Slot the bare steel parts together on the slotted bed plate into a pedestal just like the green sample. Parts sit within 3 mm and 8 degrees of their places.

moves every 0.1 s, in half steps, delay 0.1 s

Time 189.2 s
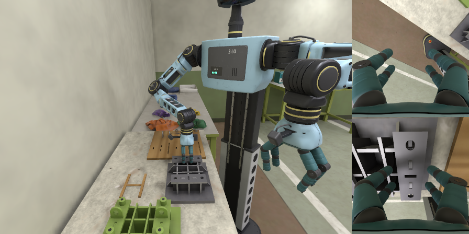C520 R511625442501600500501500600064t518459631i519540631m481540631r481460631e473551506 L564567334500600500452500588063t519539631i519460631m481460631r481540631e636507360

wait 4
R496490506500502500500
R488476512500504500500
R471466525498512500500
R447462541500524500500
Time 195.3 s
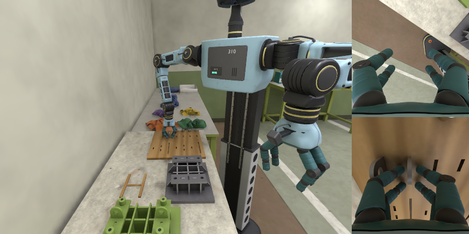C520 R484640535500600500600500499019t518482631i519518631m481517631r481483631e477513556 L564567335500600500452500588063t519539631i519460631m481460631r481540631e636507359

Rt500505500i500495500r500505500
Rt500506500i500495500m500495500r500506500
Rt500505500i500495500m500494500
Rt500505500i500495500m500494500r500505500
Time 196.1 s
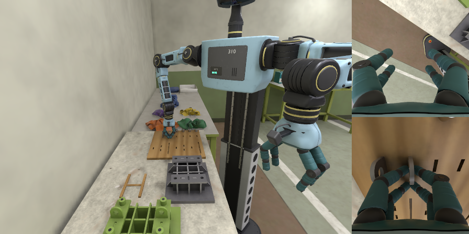C520 R484640535500600500600500499003t518491632i519510632m481507631r481493631e477512556 L564567335500600500452500588063t519539631i519460631m481460631r481540631e636507359

Rt500526483i500462471m500465472r500535472
Rt500526483i500462471
R502496502t500525484
R502482502
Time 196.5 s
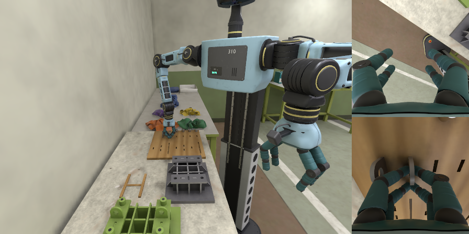C520 R484641535500600500600500499000t518493630i519509631m481505630r481495630e477513556 L564567335500600500452500588063t519539631i519460631m481460631r481540631e636507359

R500462500
R496436492
R489416480
R475410453
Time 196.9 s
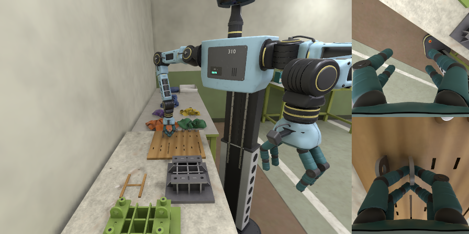C520 R484636535500600500600500499000t518493630i519508631m481505630r481495630e478508558 L564567335500600500452500588063t519539631i519460631m481460631r481540631e636507359

R460416425
R447434401
R443452386
R445468373500498496500
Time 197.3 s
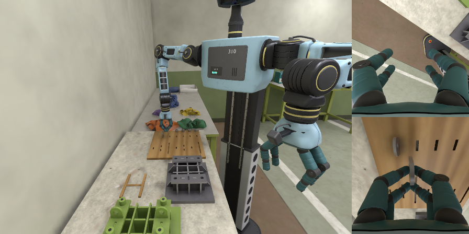C520 R478623525499600501600501498000t518493630i519508631m481505630r481495630e479499559 L564567335500600500452500588063t519539631i519460631m481460631r481540631e636507359

R448478367
R454484363
R460488361498500498500
R468488359
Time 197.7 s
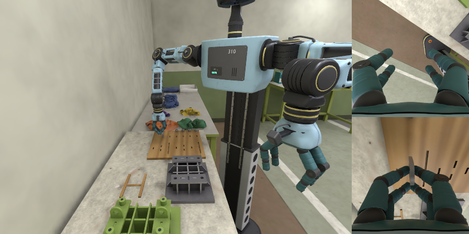C520 R469619505501600501600499499000t518493630i519508631m481505630r481495630e476507556 L564567335500600500452500588063t519539631i519460631m481460631r481540631e636507359

R476490357e462582433
R486490356
R494490356500500500500
R506488358500500498500
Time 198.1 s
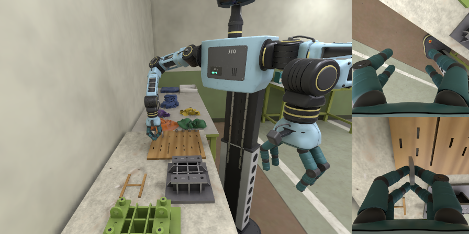C520 R465617482502600500600498499000t518493630i519508631m481505630r481495630e470520546 L564567335500600500452500588063t519539631i519460631m481460631r481540631e636507360

R516488358
R530490359
R540490361
R550490365498500500500
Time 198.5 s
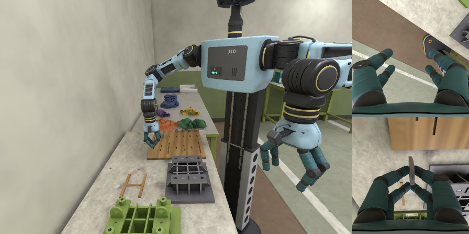C520 R466616460504600501600496499000t518493630i519508631m481505630r481495630e465532530 L564567334500600500452500588063t519539631i519460631m481460631r481540631e636507360

R560488368498500498500
R571490374
R579490378
R585490384t500524485i500462470
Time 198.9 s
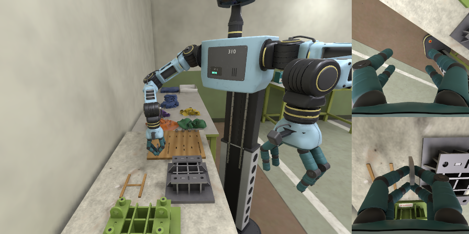C520 R474615438505600500600495499000t518493630i519508631m481505630r481495630e466541512 L564567334500600500452500588063t519539631i519460631m481460631r481540631e636507360

R591490389498500498500
R597492395
R601494399
R602498407
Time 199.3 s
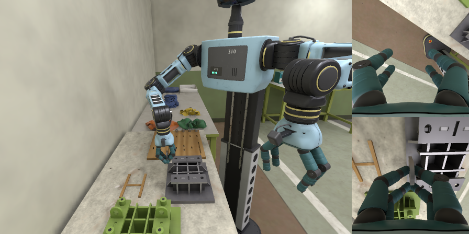C520 R488614419505600500600495499000t518493630i519508631m481505630r481495630e471546494 L564567334500600500452500588063t519539631i519460631m481460631r481540631e636507360

R600502417
R588512434
R573518448498500498500
R551524467
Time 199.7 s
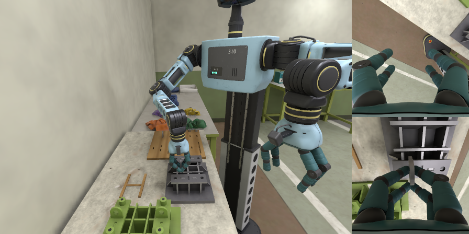C520 R504614405506600500600494499000t518493630i519508631m481505630r481495630e479548478 L564567334500600500452500588063t519539631i519460631m481460631r481540631e636507360

R532524481
hold
R506508500
hold
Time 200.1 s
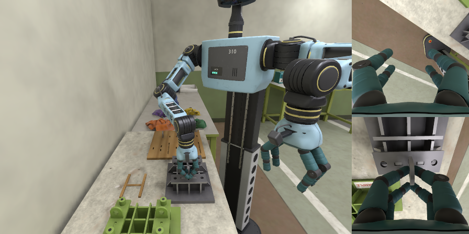C520 R510618400506600500600494499000t518493630i519508631m481505630r481495630e485550473 L564567334500600500452500588063t519539631i519460631m481460631r481540631e636507360

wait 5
R498498504
hold
hold
hold
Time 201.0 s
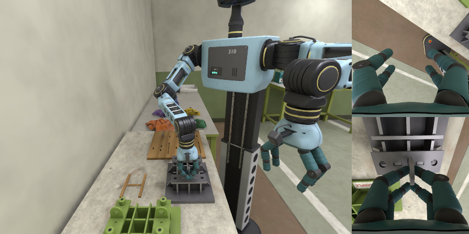C520 R510619400506600500600494499000t518493630i519508631m481505630r481495630e485550473 L564567334500600500452500588063t519539631i519460631m481460631r481540631e636507360

hold
R498500502
R496502500
R498506500i500461469
R498510502
R500512504
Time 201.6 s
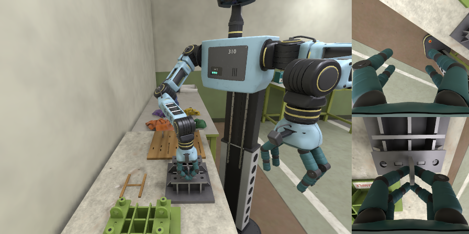C520 R510619400506600500600494499000t518493630i519508631m481505630r481495630e485550472 L564567334500600500452500588063t519539631i519460631m481460631r481540631e636507360

R500514504
R500514504
R500514504
R500514504
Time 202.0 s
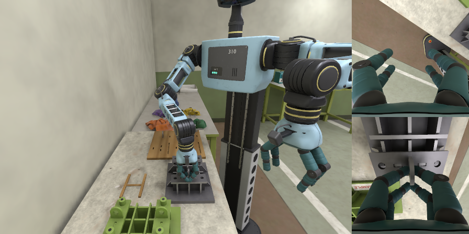C520 R510622400506600500600494499000t518493630i519508631m481505630r481495630e486550472 L564567334500600500452500588063t519539631i519460631m481460631r481540631e636507360

R500512502
R500508502
hold
R500500504
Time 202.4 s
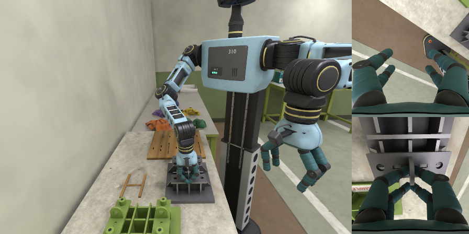C520 R510624400506600500600494499000t518493630i519508631m481505630r481495630e487551472 L564567334500600500452500588063t519539631i519460631m481460631r481540631e636507360

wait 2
Rt500513494i500477488m500481489r500519489
Rt500499500i500499500m500499500r500499500
Rt500498500i500502500m500502500r500498500
Rt500496500i500504500m500504500r500496500
Rt500492500i500508499m500509500r500492500
Rt500491500i500509499m500509500r500492500
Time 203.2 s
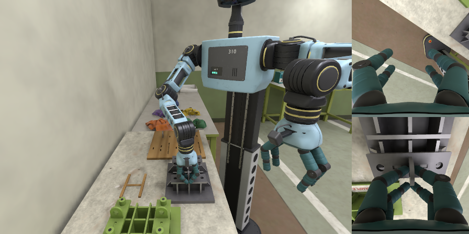C520 R510624400506600500600494499006t518490631i519512631m481508630r481492630e487551472 L564567334500600500452500588063t519539631i519460631m481460631r481540631e636507360

Rt500494501i500505500r500493501
Rt500498500m500505500
R500488502r500497500
R500470502r500498500
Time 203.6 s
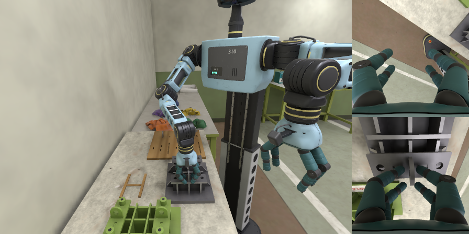C520 R510624400506600500600494499019t518482631i519518631m481516631r481484631e487551472 L564567334500600500452500588063t519539631i519460631m481460631r481540631e636507360

R500444504
R498418508
R489404526
R473402555
